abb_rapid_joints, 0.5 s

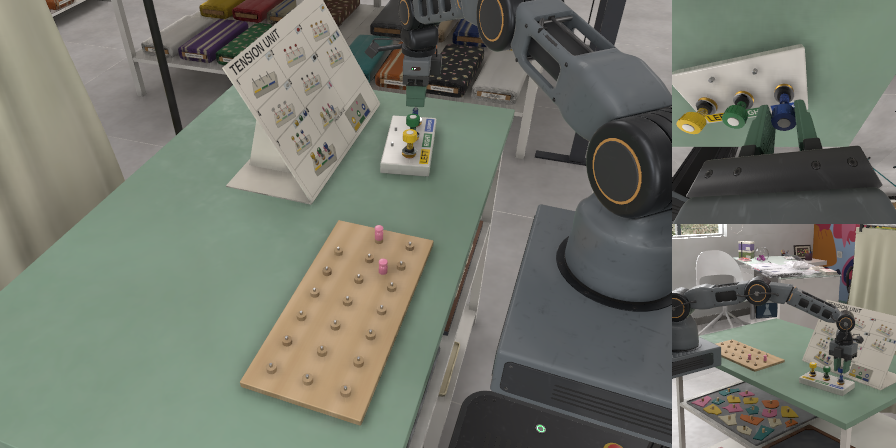R joints 48 71 42 0 67 -60, 484 -467 93, 0 0 -100, 21 -98 0, 27. Torso joints 496. Base. Camera 153 664 701, 33 -70 -63, -92 -40 -4
MoveAbsJ [47.8,70.7,42.4,0.3,67.0,-60.1], vmax, fine, tool0;
g_MoveTo 27.0;
Set_torso [496.2];
Set_base [0.0,0.0,0.0];

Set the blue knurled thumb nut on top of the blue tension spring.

MoveAbsJ [47.8,71.7,42.5,-0.1,65.7,-59.9], vmax, fine, tool0;
g_MoveTo 22.1;
Set_base [0.1,0.0,0.0];
